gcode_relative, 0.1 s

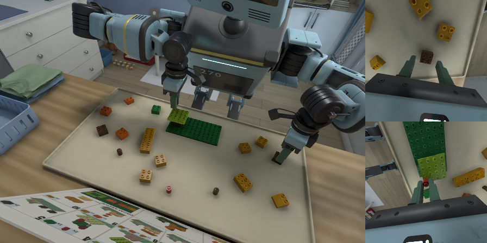R 383 -125 87, 1 0 -100, 100 2 1, 15. L 432 265 50, 0 -1 -100, -95 32 0, 52. Base. Camera 888 47 552, -67 -18 -72, -32 94 6

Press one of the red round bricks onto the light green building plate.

T1 G91 G1 X0.0 Y-0.4 Z-1.6 A0.0 B0.0 C0.0 S0.0
